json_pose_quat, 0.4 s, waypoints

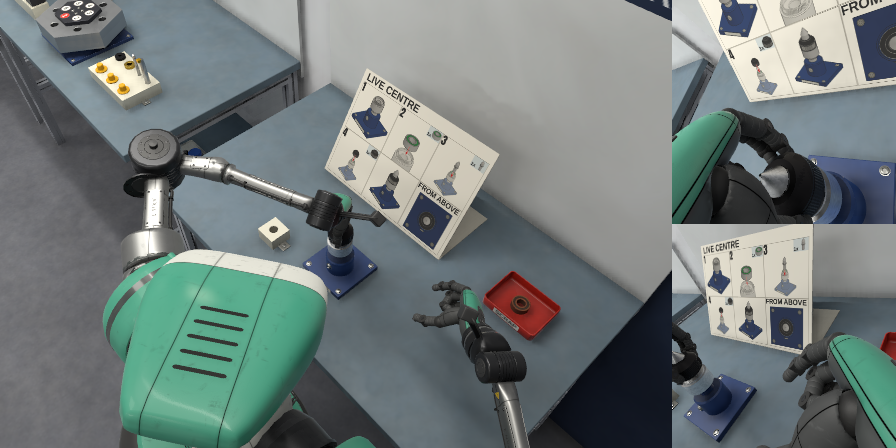R 458 -33 200, -21 79 -57, 97 25 -1, 43, tips 15 7 124, 15 86 125, 6 44 74, -10 40 66, -21 39 59. L 479 242 146, 0 1 -100, -80 -61 0, 50, tips 15 -13 124, 24 -78 126, 6 -78 125, -10 -43 56, -22 -42 51. Base. Camera -60 -335 1170, 42 46 -78, 74 -68 0
{"right": {"position": [0.458, -0.033, 0.200], "rotation": [0.368, -0.545, -0.699, -0.281], "gripper": 0.043, "thumb": [0.015, 0.007, 0.124], "index": [0.015, 0.086, 0.125], "middle": [0.006, 0.044, 0.074], "ring": [-0.010, 0.040, 0.066], "little": [-0.021, 0.039, 0.059]}, "left": {"position": [0.479, 0.242, 0.146], "rotation": [0.003, -0.896, 0.444, 0.001], "gripper": 0.050, "thumb": [0.015, -0.013, 0.124], "index": [0.024, -0.078, 0.126], "middle": [0.006, -0.078, 0.125], "ring": [-0.010, -0.043, 0.056], "little": [-0.022, -0.042, 0.051]}, "base": [0.000, 0.000, 0.000]}

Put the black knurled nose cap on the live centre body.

{"right": {"ring": [-0.010, 0.041, 0.065]}, "left": {"position": [0.479, 0.242, 0.139], "gripper": 0.034, "thumb": [0.018, -0.048, 0.115], "index": [0.022, -0.060, 0.122], "middle": [0.006, -0.060, 0.120], "ring": [-0.010, -0.042, 0.056], "little": [-0.021, -0.041, 0.051]}}
